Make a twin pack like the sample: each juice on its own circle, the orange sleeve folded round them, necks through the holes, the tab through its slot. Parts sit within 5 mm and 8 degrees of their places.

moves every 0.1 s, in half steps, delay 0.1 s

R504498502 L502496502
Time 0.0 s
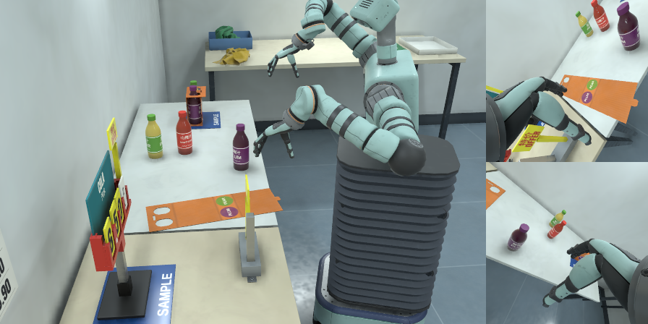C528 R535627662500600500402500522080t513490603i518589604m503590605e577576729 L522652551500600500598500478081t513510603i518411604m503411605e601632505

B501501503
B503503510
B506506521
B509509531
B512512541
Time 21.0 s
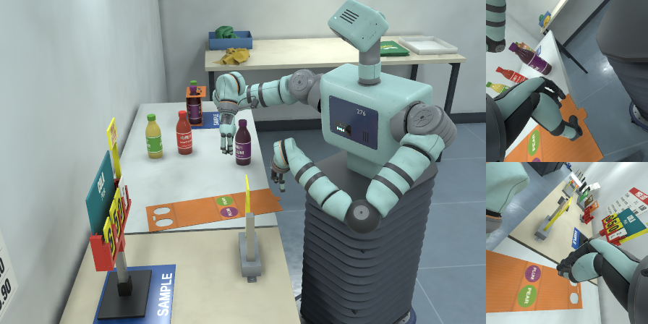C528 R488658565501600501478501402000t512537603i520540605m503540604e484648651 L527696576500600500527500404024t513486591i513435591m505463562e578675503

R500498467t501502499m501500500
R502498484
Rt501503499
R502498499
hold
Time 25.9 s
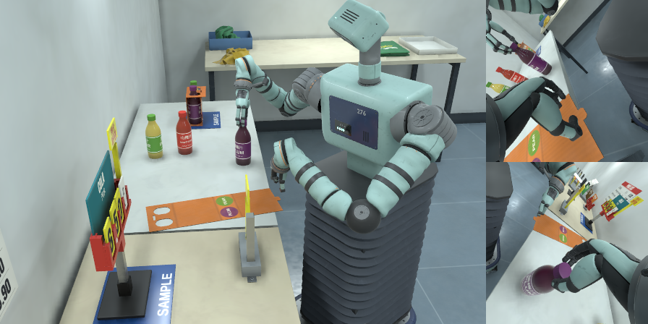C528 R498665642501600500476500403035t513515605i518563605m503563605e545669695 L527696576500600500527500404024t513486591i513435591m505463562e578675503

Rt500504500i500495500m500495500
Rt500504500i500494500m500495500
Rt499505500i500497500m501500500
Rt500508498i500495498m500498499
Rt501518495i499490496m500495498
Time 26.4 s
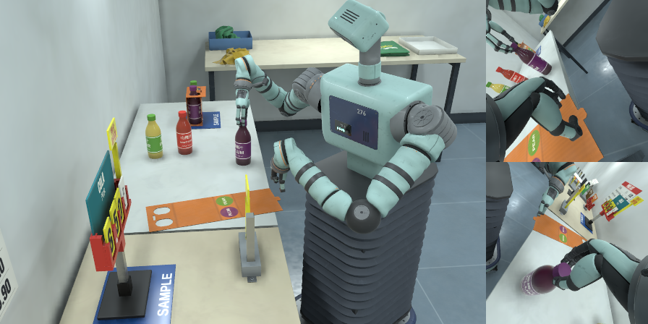C528 R498665642501600500476500403026t513519605i518557606m504559605e545669695 L527696576500600500527500404024t513486591i513435591m505463562e578675503

Rt502524492i499484495m500492497
Rt502520494i499487496
R502492500t501515496i500490497m501494498
R502486499i500490497
R501478494t501516495i500489497
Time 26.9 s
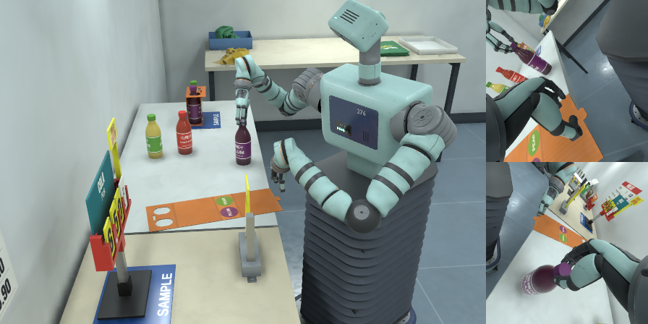C528 R498664642501600500476500403023t513521604i518556605m503558605e545669696 L527696576500600500527500404024t513486591i513435591m505463562e578675503

R497472487t502519494i499488496m500493498
R490470473t502521493i499486496
R484474457t502522492m500492497
R474482440i499485495e430490483
R467488426500502502500t502521493e419494470
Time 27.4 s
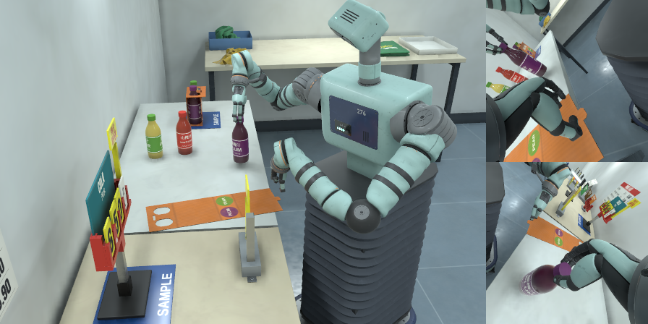C528 R494659633501600501476501403023t513522604i518557605m503558605e532663695 L527696576500600500527500404024t513486591i513435591m505463562e578675503

R465492417e418492465
R468494412e419488462
R471494408e420486456
R473494407e424484450
R482496405e428484447
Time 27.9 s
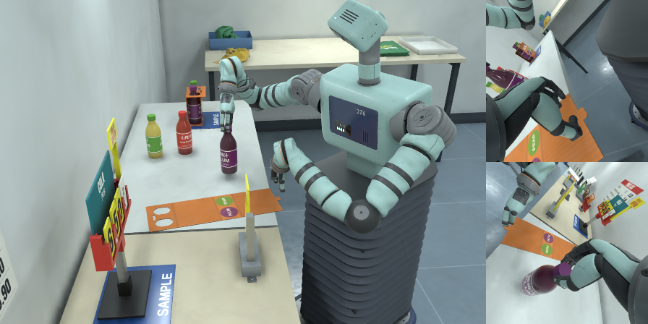C528 R485658611501600501475502403023t513521604i518556605m503558605e514659687 L527696576500600500527500404024t513486591i513435591m505463562e578675503

R488498404e433486445
R497498404e437488437
R503498402e441490430
R510498401e445494423
R516498403e450500418
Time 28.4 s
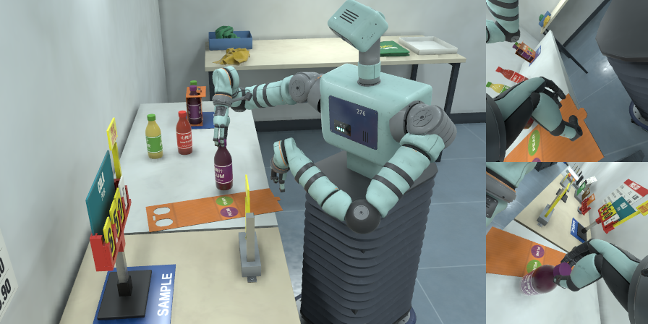C528 R482660585501600502475502403023t513521604i518556605m503558605e495653671 L527696576500600500527500404024t513486591i513435591m505463562e578675503

R517500405e457504413
R518500408498500501500e466508411
R518498420
R516496436
R512496458498500501500
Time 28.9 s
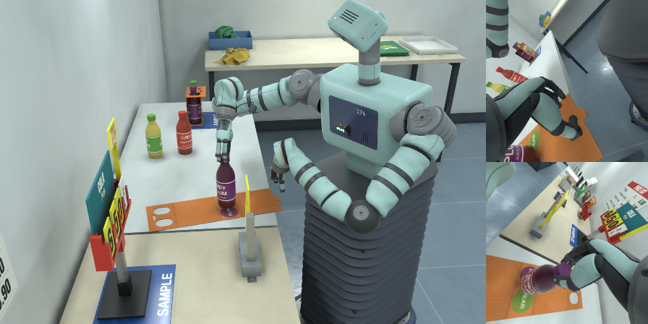C528 R486661560500600501475501403023t513521604i518556605m503558605e484653645 L527696576500600500527500404024t513486591i513435591m505463562e578675503

R508496475
R507496489
R505494497
hold
hold
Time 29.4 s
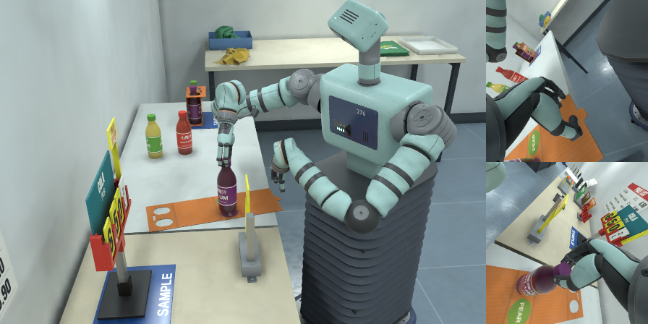C528 R486661557500600500474500403023t513521604i518556605m503558605e483653642 L527696576500600500527500404024t513486591i513435591m505463562e578675503

hold
hold
hold
R504500499
R504504499
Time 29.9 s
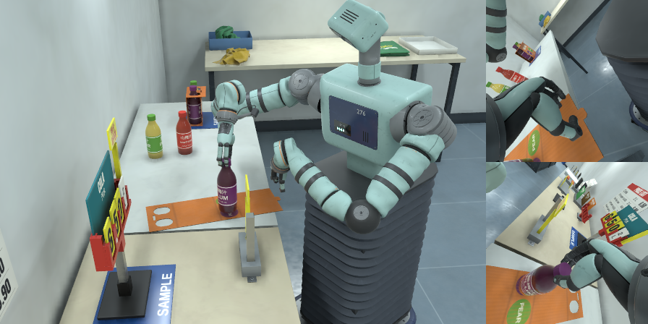C528 R487661557500600500474500403023t513521604i518556605m503558605e483654642 L527696576500600500527500404024t513486591i513435591m505463562e578675503

R506504499
R506504499
R504502499
R504502499t501516495i499489497m500494498
Rt500506499i500496499m500498499
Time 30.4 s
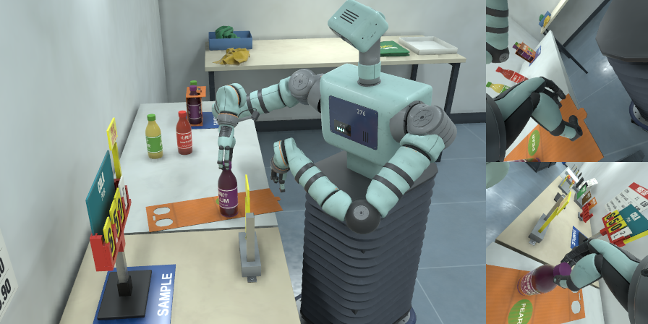C528 R487664557500600500474500403023t513521604i518556605m503558605e484655642 L527696576500600500527500404024t513486591i513435591m505463562e578675503

Rt500499500i500501500m500501500
Rt500499500i500501500
Rt500499500i500502500m500502500
Rt500498500i500502500m500503500
Rt500496500i500504500m500505500
Rt500496500i500504500m500503500
Rt500498500
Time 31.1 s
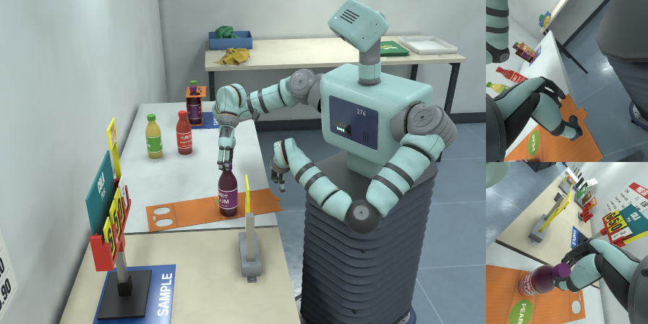C528 R487664557500600500474500403031t513517604i518560605m503562605e484656642 L527696576500600500527500404024t513486591i513435591m505463562e578675503

hold
hold
hold
R502468500e492484492
R499440506t500498500i500503500m500503500e483462494
R478448532500508500500t500494500i500507500m500506500e492462525
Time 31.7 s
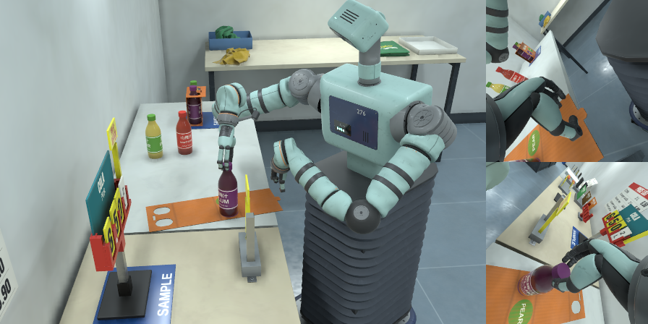C528 R487661557500600500474500403035t513515604i518563605m503563605e483654642 L527696576500600500527500404024t513486591i513435591m505463562e578675503

R456468561500516500500i500506500e506476559
R444484579500520500500e519488575
R441492582500520500500e525496574
R439496582502520500500e528498569
R439498582501522502500e530500563
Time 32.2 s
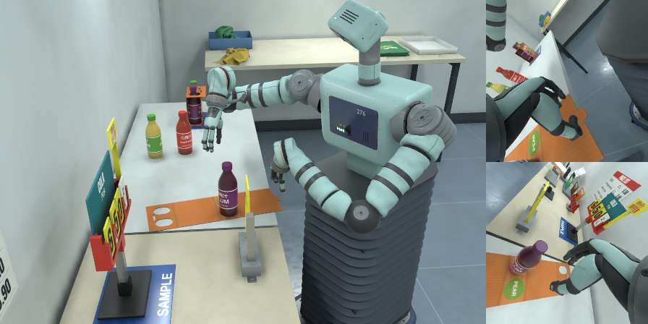C528 R473654575500600500460500408047t513510604i518569605m503569605e487648661 L527696576500600500527500404024t513486591i513435591m505463562e578675503

R439496582501522502500e531502557
R438496584502522500500e530504546
R438496584502520500500e527506540
R440498584502520500500e525508533
R438498584502522500500e520508526
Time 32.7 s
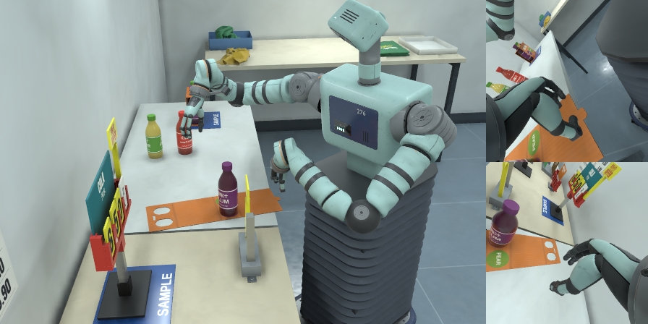C528 R456653597500600500443500418047t513509604i518569605m503569605e495649674 L527696576500600500527500404024t513486591i513435591m505463562e578676503

R438496584501522502500e518506519
R438498584501522502500e513504514
R438498584502522500500e508504508
R438498584502522500500e503504503
R438496584502522500500
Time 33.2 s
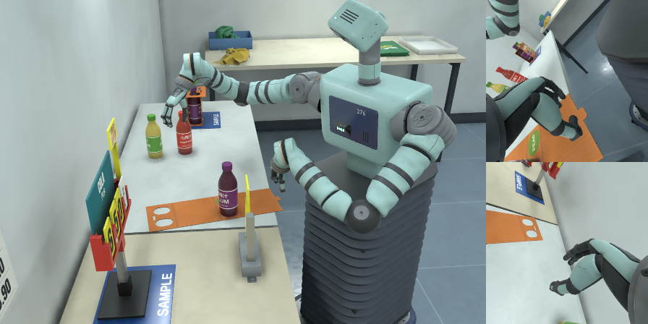C528 R440653618500600499429500429047t513509604i518569605m503569605e499650677 L527696576500600500527500404024t513486591i513435591m505463562e578676503

R438498584502522500500
R440498584502522500500e492496492
R440496584501522502500
R441498582503522503500
R445498575504520501500
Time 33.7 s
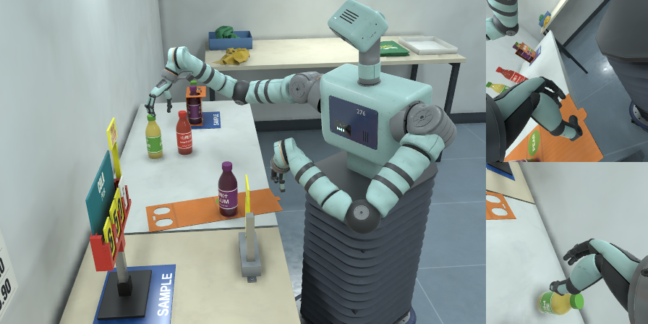C528 R422653641501600499417500445047t513509604i518569605m503569605e498648677 L527696576500600500527500404024t513486591i513435591m505463562e579675503

R453498565502516500500
R466498547501514502500
R480498530501510502500
R492498515
R499496506
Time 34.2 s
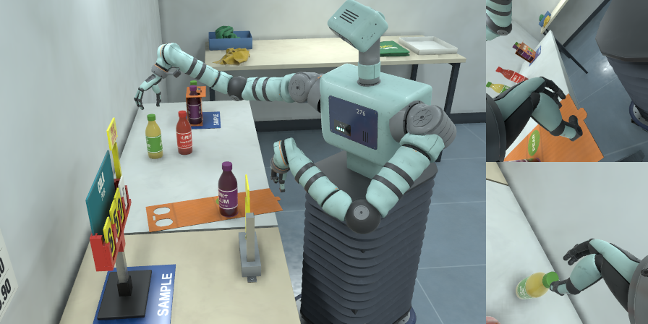C528 R411653656500600499410500457047t513509604i518569605m503569605e494643674 L527696576500600500527500404024t513486591i513435591m505463562e579675503

R502496500502500500500
hold
hold
hold
hold
R508520502
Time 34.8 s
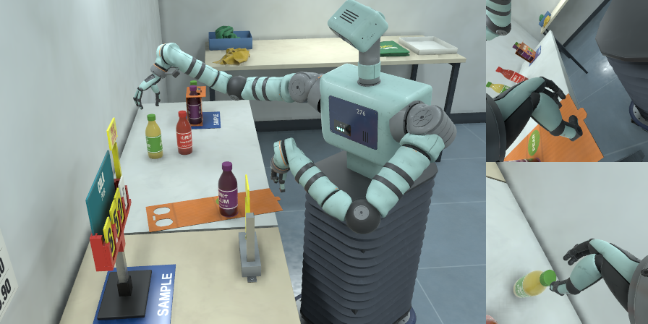C528 R410653657500600501410500457047t513509604i518569605m503569605e494643674 L527696576500600500527500404024t513486591i513435591m505463562e579675503

R510544502t500504500i500497500m500497500e509538498
R508550502t500506500i500495500m500495500
R504542501i500495500
R504524499t500505500i500495500m500495500
Rt500504500i500495500m500495500
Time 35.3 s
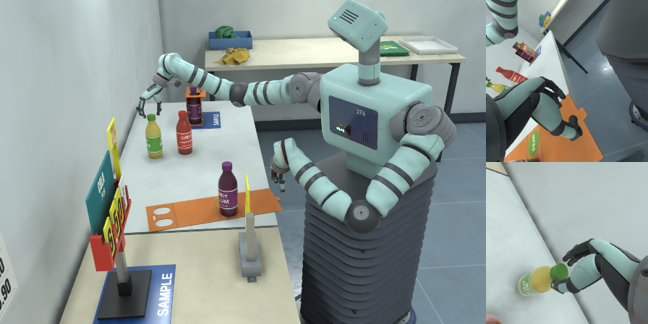C528 R411664657500600500410500457037t513514604i518565605m503565605e497651674 L527696576500600500527500404024t513486591i513435591m505463562e578675503

Rt500504500i500495500m500495500
Rt500504500i500495500m500495500
R502496500t500504500i500495500m500495500
Rt500504500i500495500m500495500
Rt500503499i500498499m500499499
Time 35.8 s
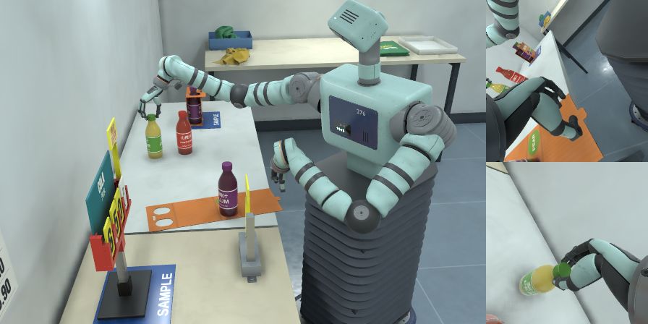C528 R411665657500600500410500457026t513519605i518558606m503558605e497651674 L527696576500600500527500404024t513486591i513435591m505463562e578675503

Rt500513497i500493498m501497499
Rt501522493i499488496m501494498
Rt502524492i499485495m501492497
Ri499484495m500491497
R504492499m500490497
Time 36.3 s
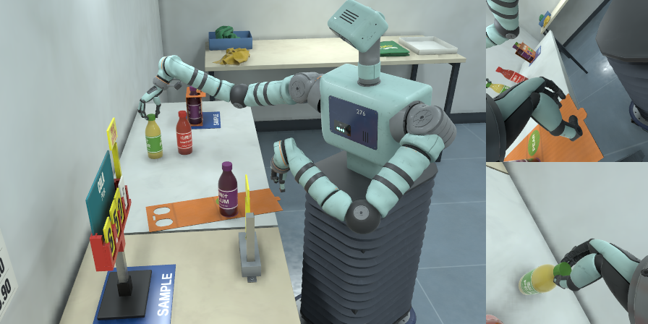C528 R411665657500600500410500457023t513522604i518557605m504558605e497651674 L527696576500600500527500404024t513486591i513435591m505463562e578675503

R504486499
R507476496
R514470487500496500500
R527470474500492500500
R538470462500488502500
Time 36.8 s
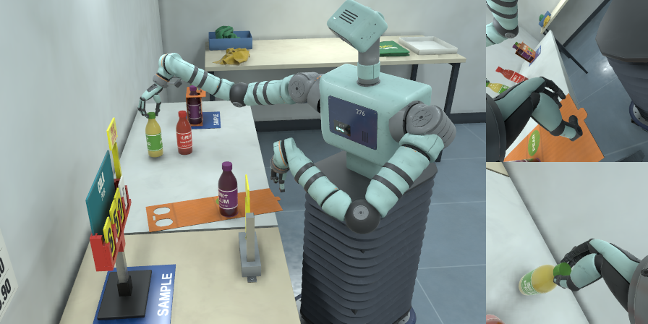C528 R412662656500600501410501456023t513521604i518556605m503558605e497650675 L527696576500600500527500404024t513486591i513435591m505463562e578675503

R548480448500484500500
R557488436498482500500
R563494427498478500500e513520505
R569496422498476500500e510520502
R569496422499476498500e510514502
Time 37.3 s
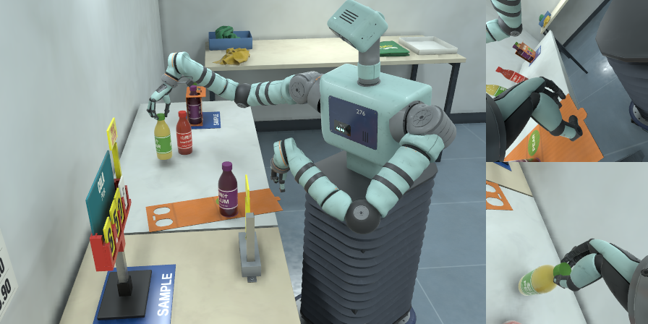C528 R426659639499600501419500441023t513521604i518556605m503558605e501654678 L527696576500600500527500404024t513486591i513435591m505463562e578676503

R569496422499476498500e506508501
R569496422500476500500e502506499
R568498424498478500500e499506496
R569496422499478498500e496504493
R568496422499476498500
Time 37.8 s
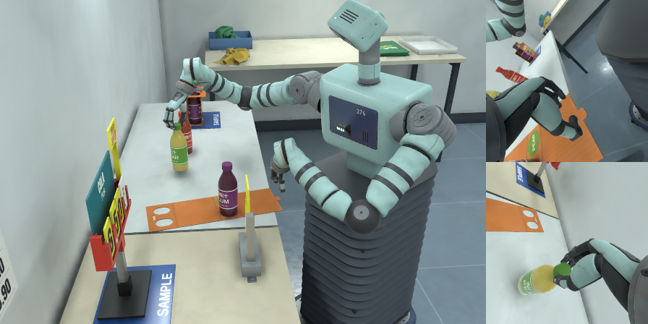C528 R444659618499600501433500425023t513521604i518556605m503558605e502655678 L527696576500600500527500404024t513486591i513435591m505463562e579675503

R569496422498476500500
R568498422498476500500e482502479
R568496422498476500500e478502474
R567496422498476500500e475498469
R567496422498476500500e472498462
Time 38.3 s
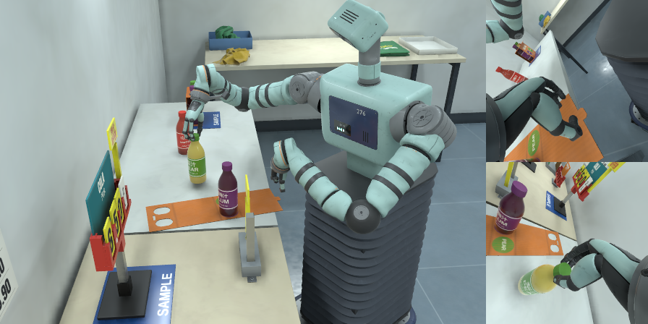C528 R460660599500600501450500414023t513521604i518556605m503558605e499655675 L527696576500600500527500404024t513486591i513435591m505463562e578676503

R568496424498476500500e471500458
R565496427498478500500e470500454
R558494432498480500500e473502452
R548494446498484500500e478502455
R537494460498488500500
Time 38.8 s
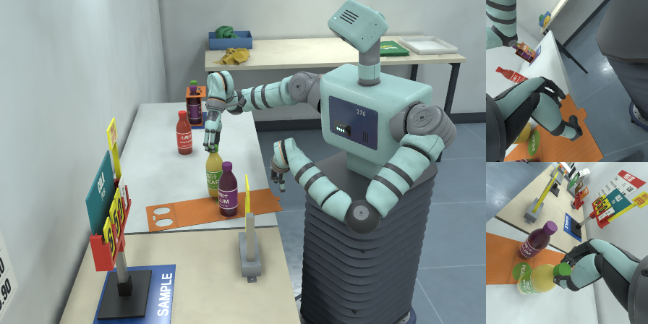C528 R478661578499600500470500405023t513521604i518556605m503558605e490654662 L527696576500600500527500404024t513486591i513435591m505463562e578675503

R523494475499492498500
R514494487
hold
hold
hold
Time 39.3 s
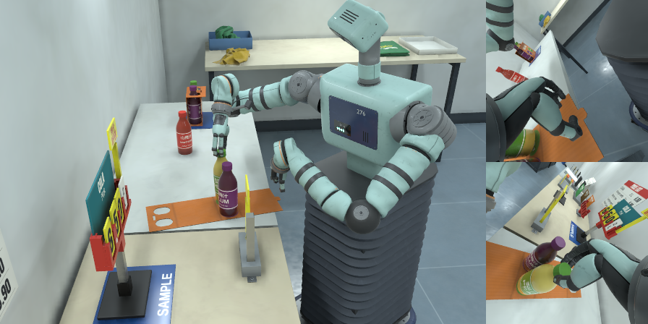C528 R482661573501600500474500403023t513521604i518556605m503558605e489654659 L527696576500600500527500404024t513486591i513435591m505463562e578675503

hold
hold
hold
hold
R504500501
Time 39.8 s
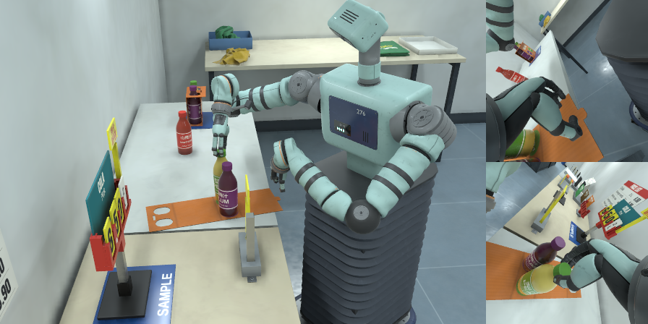C528 R482661573501600500474500403023t513521604i518556605m503558605e489654659 L527696576500600500527500404024t513486591i513435591m505463562e578675503

R504504501
R504504501
R504504501
R504502499
R504502499t501517495i499489497m501493497
